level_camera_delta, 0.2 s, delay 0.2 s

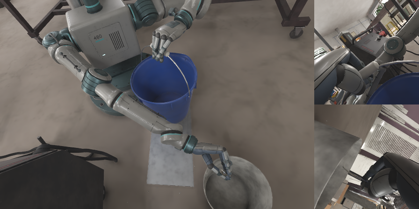R 136 603 96, 37 25 -89, 93 -2 38, 0, tips 15 45 122, 20 56 121, 4 48 123, -11 46 118, -28 50 106. L -63 387 459, -42 81 -41, 57 59 56, 0, tips 15 -44 121, 22 -50 120, 6 -44 121, -12 -47 119, -28 -91 103. Camera 833, -13 83 55, 99 15 0

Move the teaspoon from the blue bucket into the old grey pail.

R500500500500500500521t499481500i500523501m499522500r500523501l499519502 L500499500500500500500t497475486i497521489m499505497r500501499l500502501
